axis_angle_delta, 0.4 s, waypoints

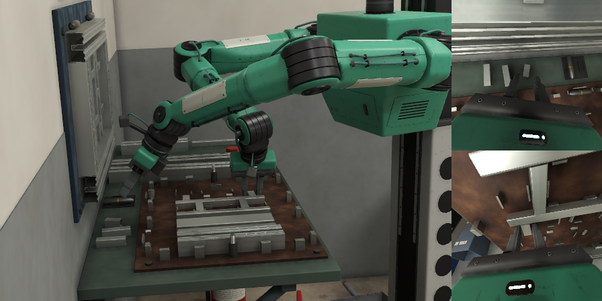R 422 -29 22, -13 -39 -91, 95 -31 0, 25. L 753 -14 89, 49 -31 -81, -54 -84 0, 31. Base. Camera 1105 1434 563, -37 -89 -26, -92 40 -4

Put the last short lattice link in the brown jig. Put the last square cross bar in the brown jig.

right position: -0.1 -0.7 3.0; rotation: 0.23 0.07 -0.97 2.0
left position: 1.1 -0.9 -3.6
base: 0.0 0.0 0.0
